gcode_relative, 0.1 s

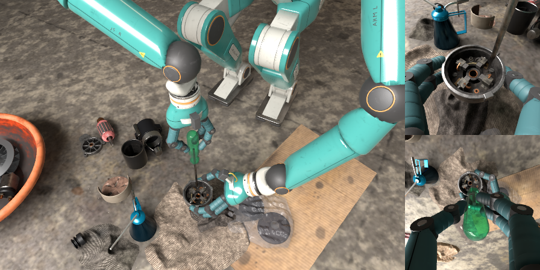R 488 53 273, 0 2 -100, -88 48 1, 13, tips 0 -15 145, 12 13 146, -12 18 146. L 506 75 81, 38 -78 -50, -90 -43 -2, 72, tips 0 46 145, 12 -43 146, -12 -43 146. Camera 828 325 846, -51 -36 -78, -54 84 -4

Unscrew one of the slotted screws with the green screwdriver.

T1 G91 G1 X0.0 Y-0.4 Z0.7 A0.3 B0.2 C-11.4 S0.0
T2 G91 G1 X-0.7 Y0.8 Z0.2 A0.0 B0.1 C1.6 S57.5
